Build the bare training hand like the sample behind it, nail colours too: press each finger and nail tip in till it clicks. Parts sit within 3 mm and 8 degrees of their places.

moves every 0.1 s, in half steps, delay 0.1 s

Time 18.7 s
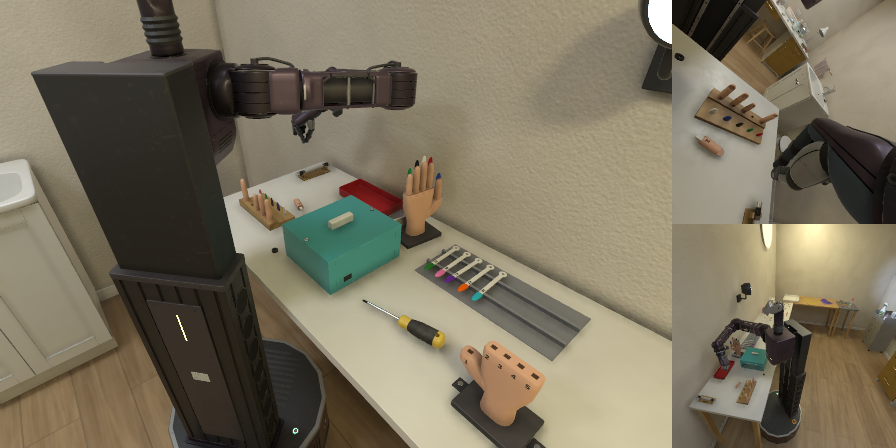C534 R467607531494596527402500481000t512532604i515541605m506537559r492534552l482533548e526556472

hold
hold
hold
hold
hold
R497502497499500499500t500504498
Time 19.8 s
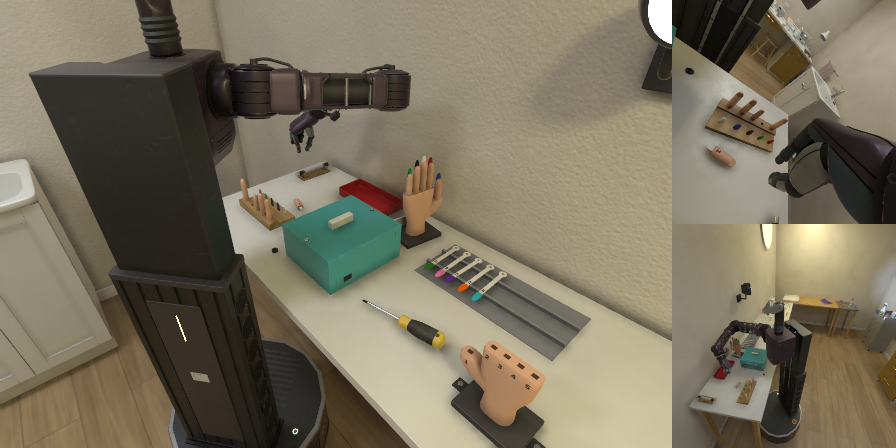C534 R464616529497599510403499476018t512518604i513559608m506537562r492534554l482533549e523559479

R480558486470492491500t500495500r500500501
R476576482462490488500
R471592478454488484500t501501500i500500499e442542572
R474588481459488485500e439532569
R480572486470490488500e447524555
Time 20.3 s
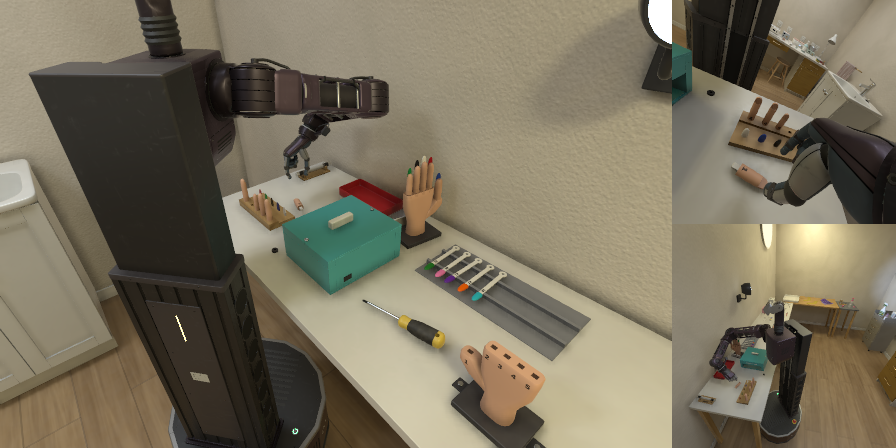C534 R459637523509596475406500467025t512513604i513565605m506537562r492534555l482533550e510568495

R489546492486496495500i499500500e469520526
R496526496t500501500i499499500e486514509
R500512497
hold
hold
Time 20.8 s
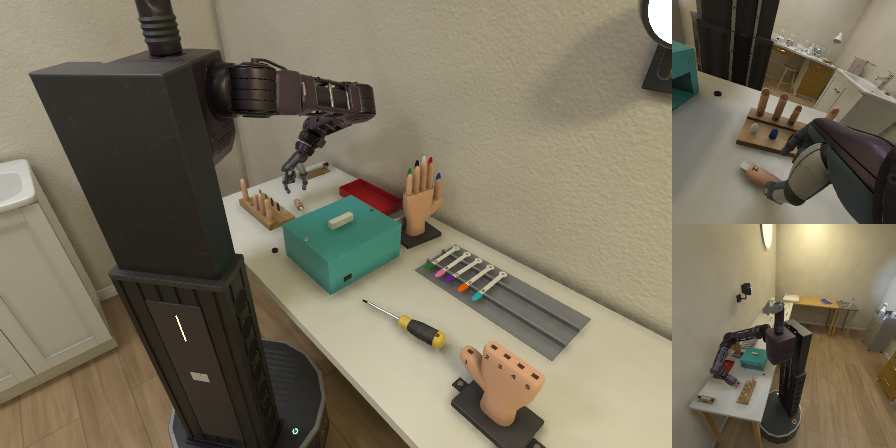C534 R458644522511594469406500465024t513514604i512564605m506537562r492534555l482533550e506572499

R497498500
hold
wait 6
R499518499499500499500
R500538497
R500546497499498499500
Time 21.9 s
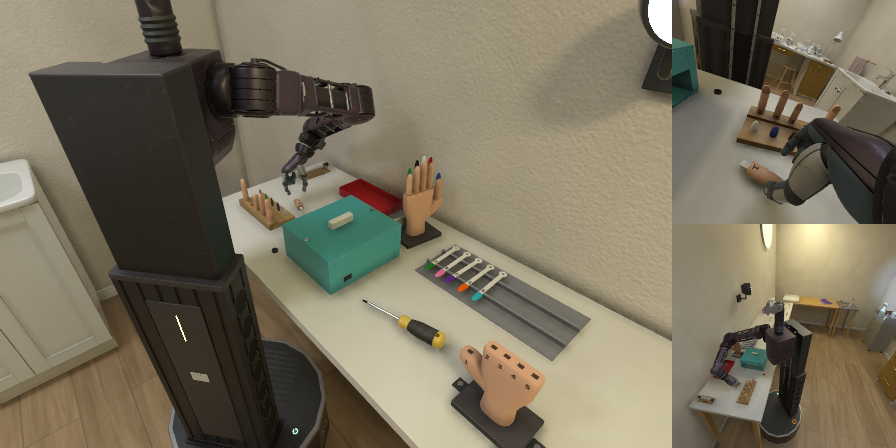C534 R458649522512594468406500465024t513514604i512564605m506537562r492534555l482533550e504574499

R499542499
R497530500500500500500
R499518499
R499508499
hold
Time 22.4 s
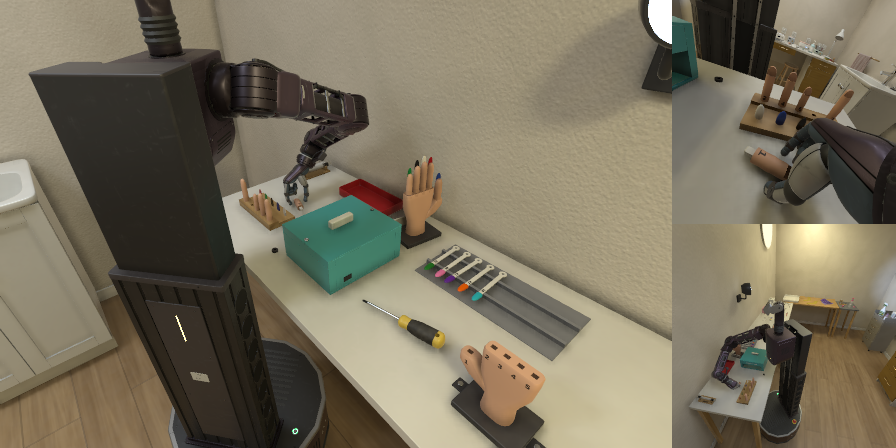C534 R458655522512594468406500465024t513514604i512564605m506537562r492534555l482533550e502578499

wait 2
Rt500504500i500495500
hold
Rt500504500i500495500
Rt500504500i500495500
Ri500495500
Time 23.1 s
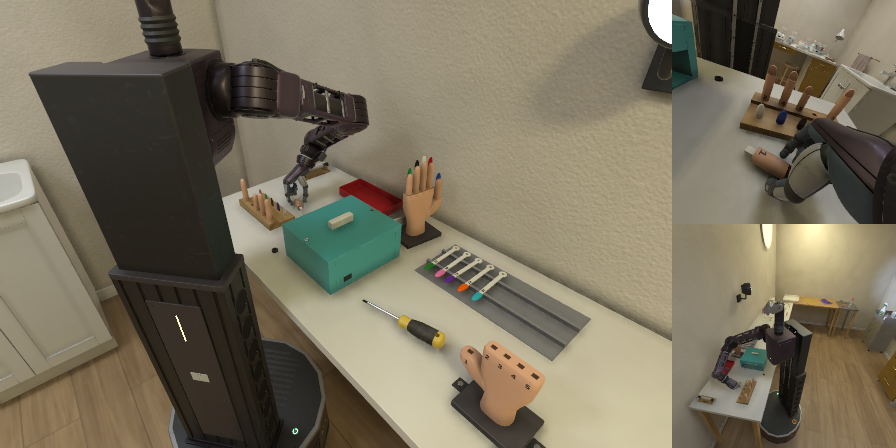C534 R458655522512594468406500465018t513518604i512559605m506537562r492534555l482533550e502578499

Rt500504500i500495500
Ri501494500
Rt500504500i501494500
Rt500504500i501494500
Rt500501500i500498499
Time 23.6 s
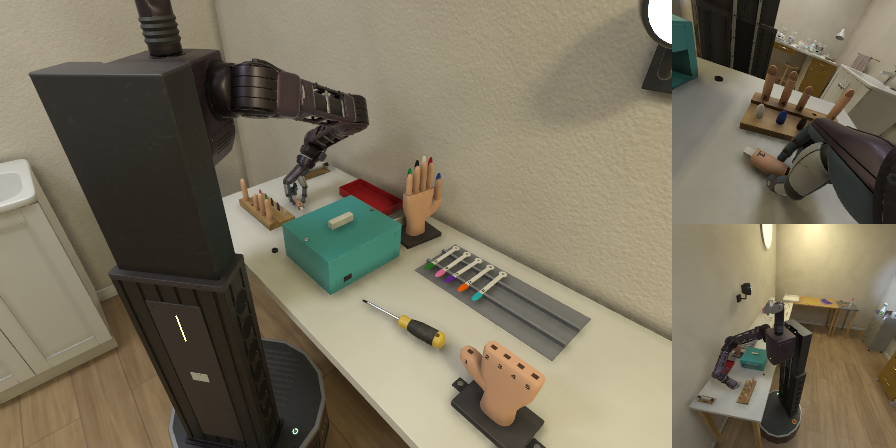C534 R458655522512594468406500465010t513522604i513552606m506537562r492534555l482533550e502578499

Rt500505499i500493498m500500499r500500499l500500499
Rt500507498i501492497m500500497r500500497l500500498
Rt500509498i501492498
Rm500500497l501500498
Ri501492498m500500497r499500498l501500498
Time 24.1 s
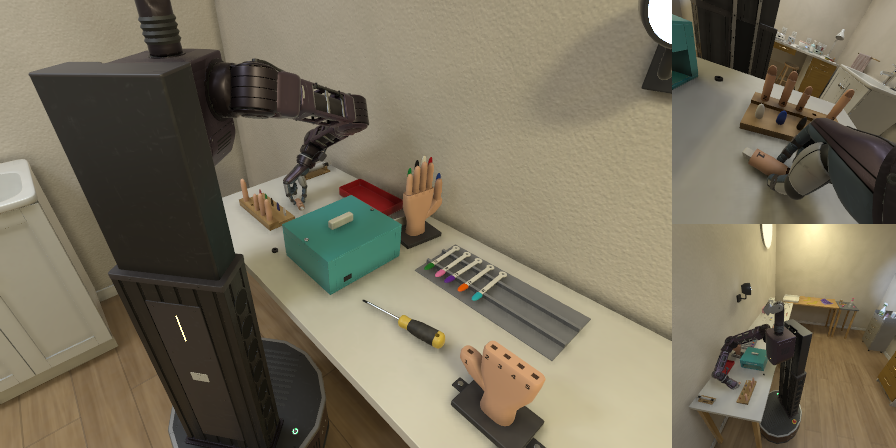C534 R458655522512594468406500465009t513523604i513551605m506537559r492534553l482533548e502578499

Rt501508498r499500498
Rm500500497r500500498l500500498
R497496500
R497486500m500500498r500501498l500501498
R497462500
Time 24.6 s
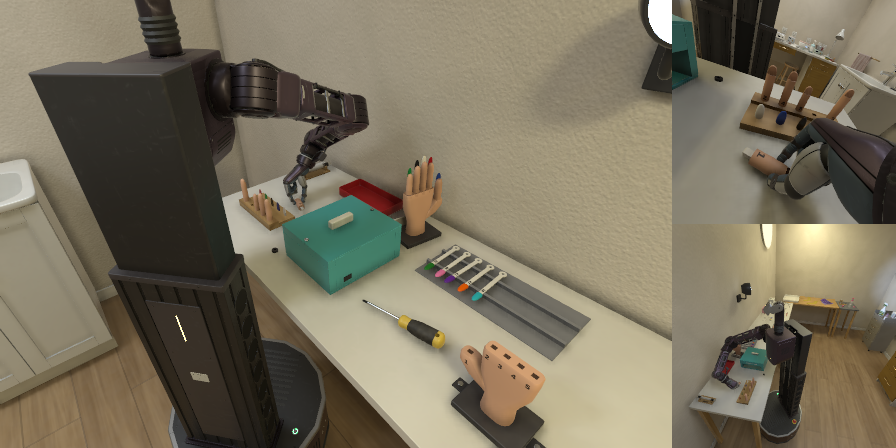C534 R458654522512594468406500465009t513523604i513551606m506537556r492534550l482533545e502578499

R496432499503500500500e528456497
R483410495511498503500e539442488
R464400488527498507500e545442476
R449410487545496508500e546446467
R440436487559496504500e535454472
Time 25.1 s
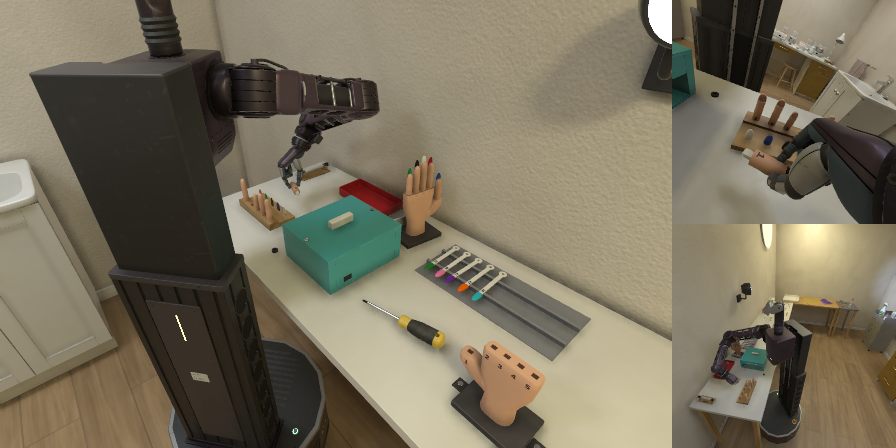C534 R453635521510598482407503464009t513523604i513551606m506537555r492535549l482534544e512565495

R442460491569496503500
R449478495571498504500
R460490504570498511500
R475500512566498521500
R490510519560494530500
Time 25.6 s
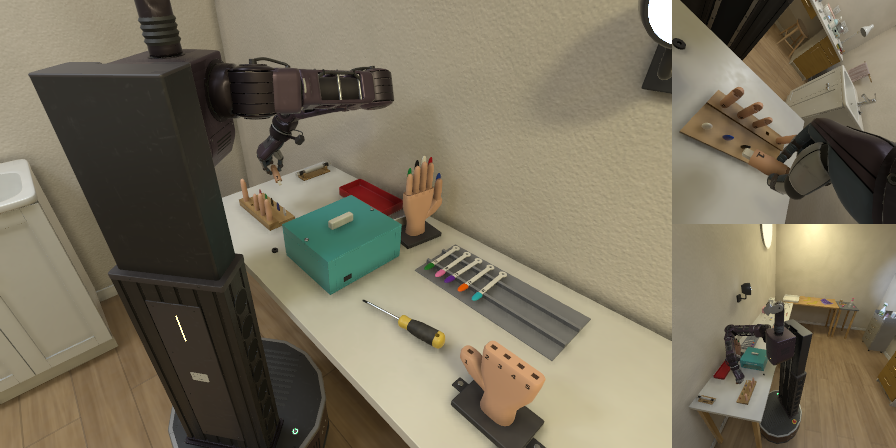C534 R441627523503591542407518469008t513523604i513551606m506537555r492535549l482534544e518564486

R505518527557488536500
R516526532555482538500
R526532539552480539500
R536534546550484534500e491472536
R543536550547488529500e485512524
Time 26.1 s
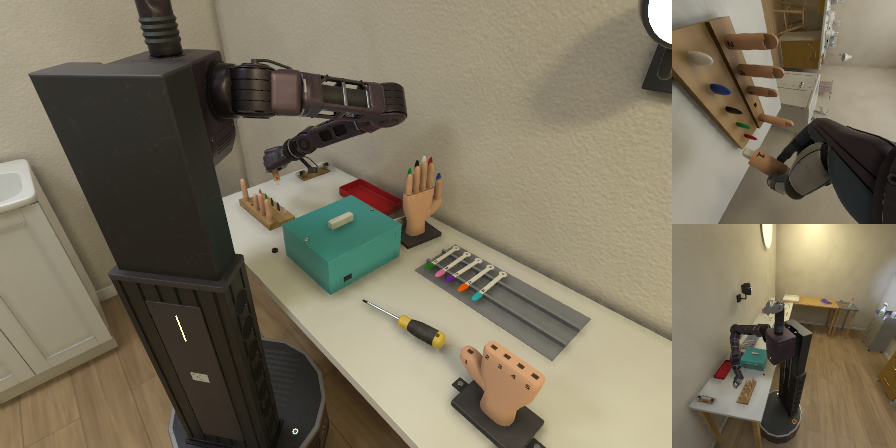C534 R443631532470555578407503462008t513523604i513551606m506537555r492535549l482534544e521564481

R533540535537488522500e483548506
R520534517523494514500e486542503
R506522506510498504500e492524500
R499510501503500500500e497510500
hold
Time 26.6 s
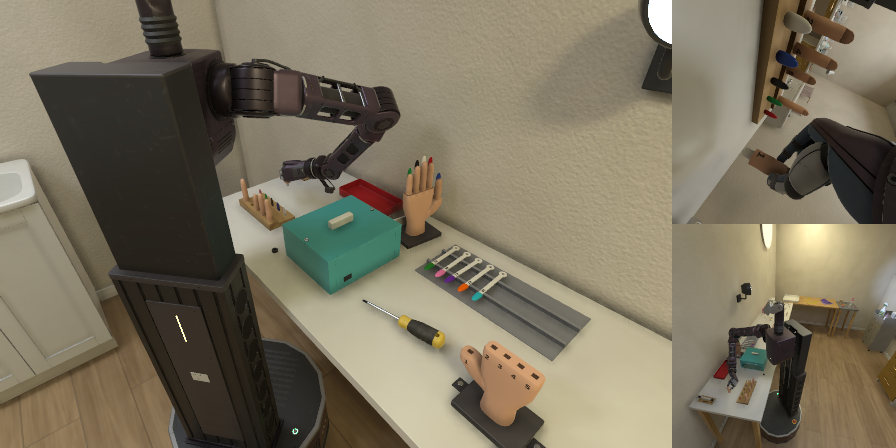C534 R449639539458532585410500456009t513523604i513551606m506537555r492535549l482534544e518572483

hold
hold
R499518499
R500536497
R499536499
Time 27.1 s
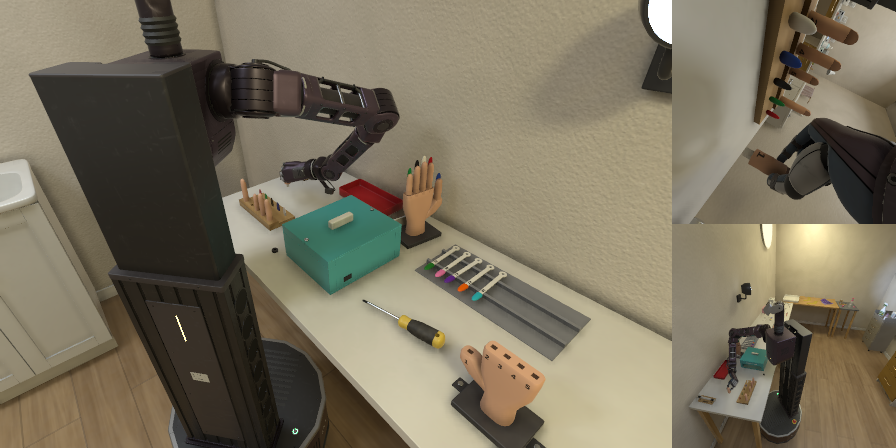C534 R449641538459532585410500456009t513523604i513551606m506537555r492535549l482534544e517574483

R497524500
R499516499
R499510499
hold
R499502499499500499500
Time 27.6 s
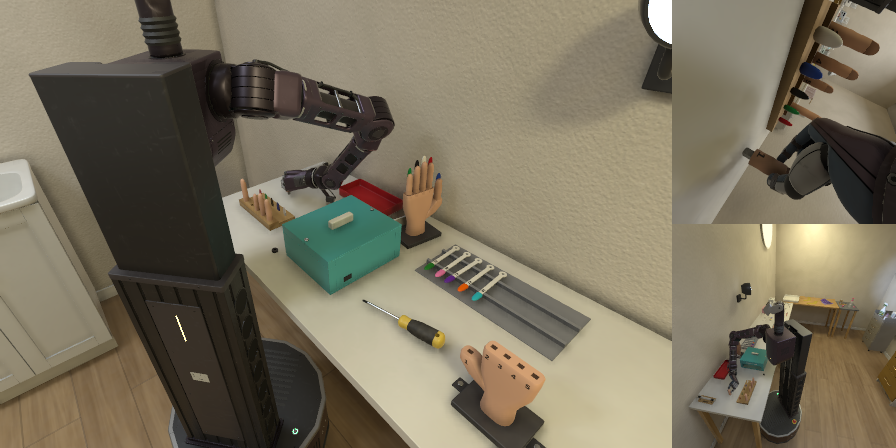C534 R449647539459531585410500456008t512523604i513551606m506537555r492535549l482534544e515577484

R500500500487500493500
R499496501477500489500
R497494503471500486500e503466517
R496496504470500485500
R497496503470500485500e496464524
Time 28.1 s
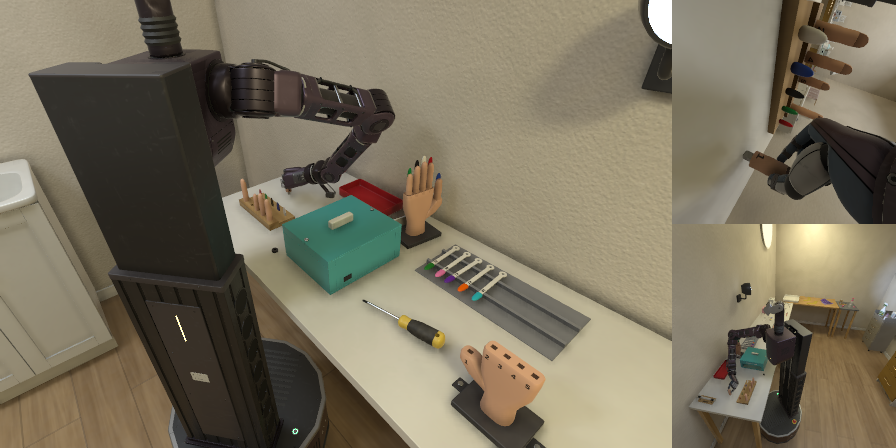C534 R449647539462548579410500456008t512523604i513551606m506537555r492535549l482534544e515570488

R496496501471500486500
R497496503471500486500
R497496503470500485500e481458540
R496496504470500485500
R494498503470500485500
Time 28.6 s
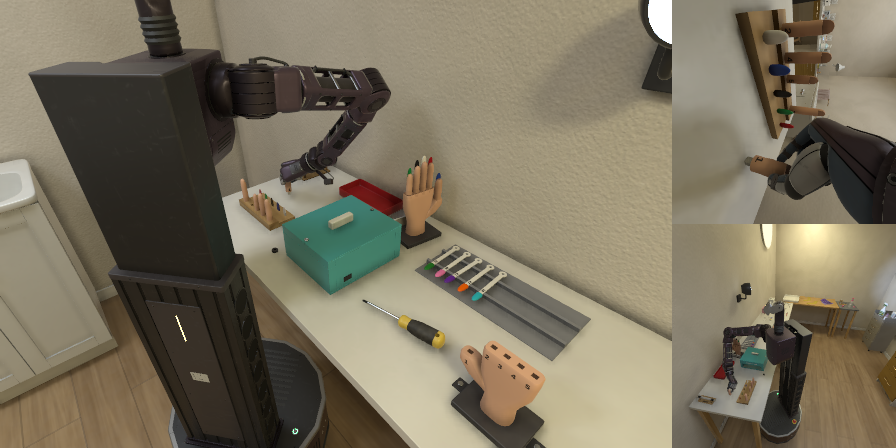C534 R449646539469572563410500456008t512523604i513551606m506537555r492535549l482534544e511559497

R497496503471500486500e461454549
R497496503471500486500e470468535
R496496504470500485500
R496498504470500485500
R494498503470500485500t501506499i501493498
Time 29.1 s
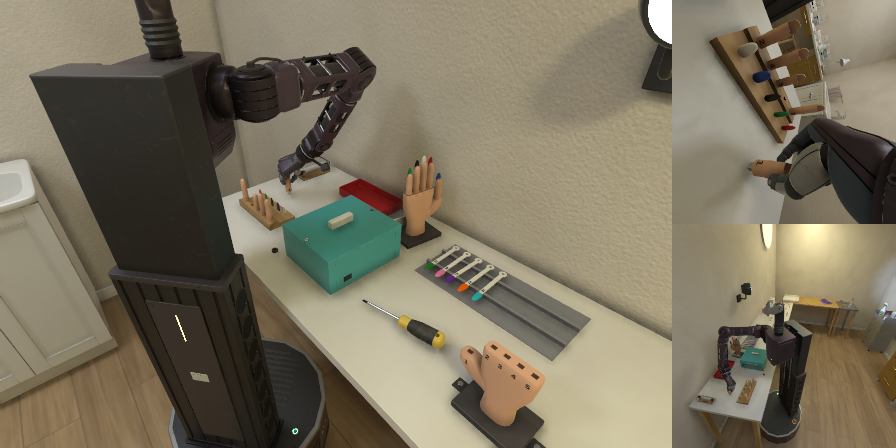C534 R449646539480589542410500456008t512523604i513551606m506537555r492535549l482534544e502551507

R494498503470502485500t501505499i501494498
R497498503470502485500m500500501l500500501
R497498503470502485500r500500501
R496496504471500486500
R494496503471500486500
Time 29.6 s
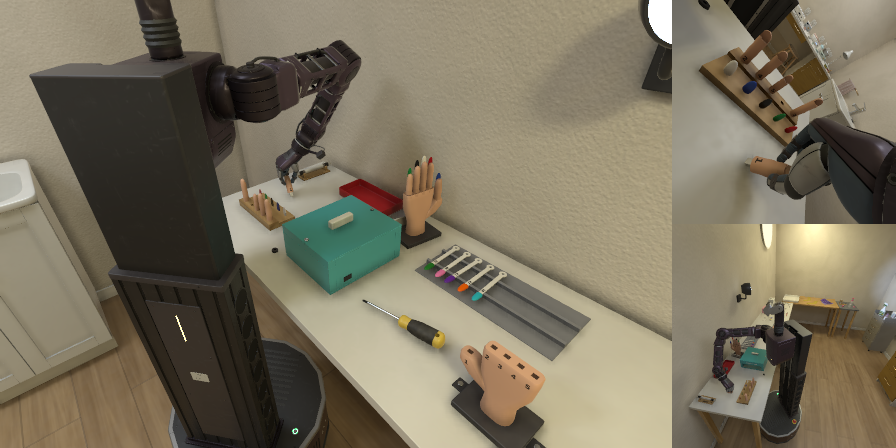C534 R449646540492598516410500457009t513523604i513551606m506537556r492535549l482534545e493549514

R494498503471500486500
R494500503473500485500
R496500502483500492500
R497500500494500497500
R499498499
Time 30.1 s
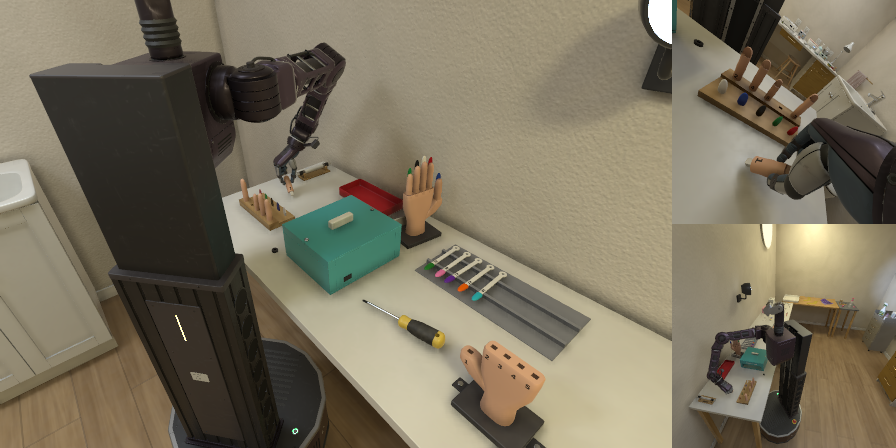C534 R449646540502600495410500456009t513523604i513551606m506537556r492535550l482534545e486552518

hold
hold
R499494499e510502496
R499488499e515500493
R499480499
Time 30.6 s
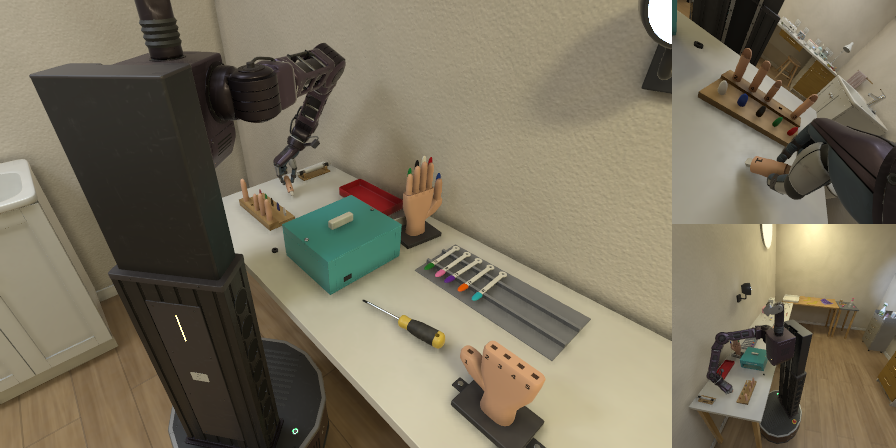C534 R449645540502600495410500456009t513523604i513551606m506537556r492535550l482534545e488551517

R497474497
R496482499
hold
R499498499
hold
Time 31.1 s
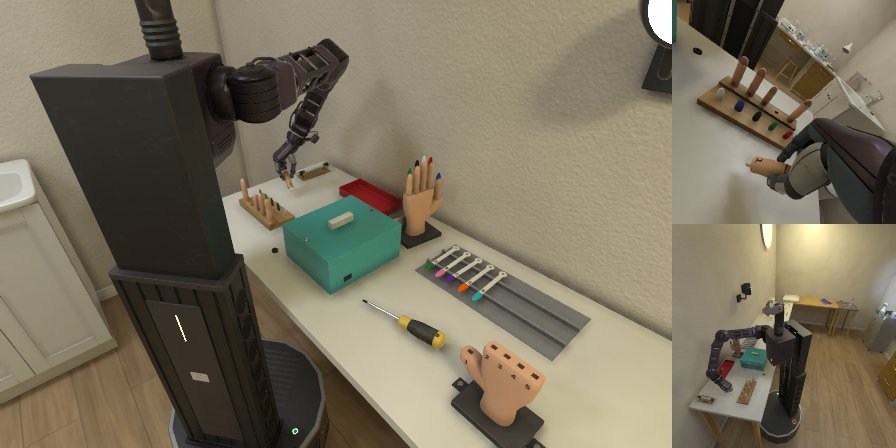C534 R449642540502600495410500456009t513523604i513551606m506537556r492535550l482534545e488549516

hold
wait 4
R499492499e510500496
R499480499e511492494
R500464497e521480487
R504452493501502501500e534476480
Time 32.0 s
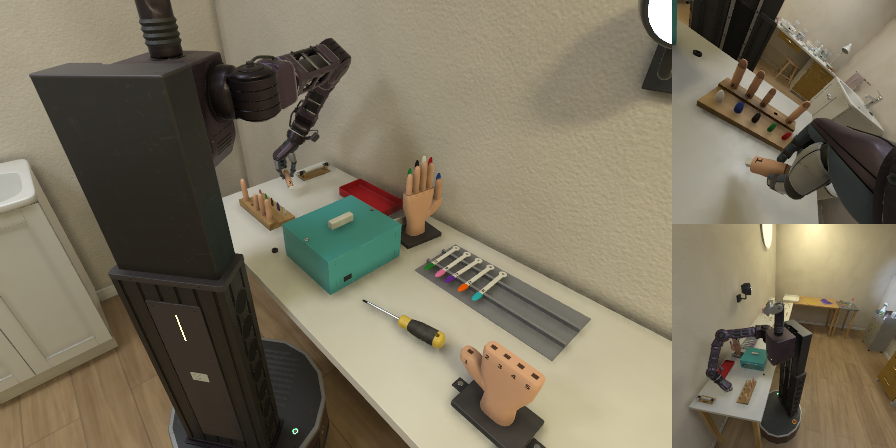C534 R449639540502600495410500456009t513523604i513551606m506537556r492535550l482534545e491547515

R526448473507510504500e567468453
R550452451514518505500e602474420
R567456434520524505500e619480387
R573460426521528507500e617496363
R573466424523528505500t500507499e606510341
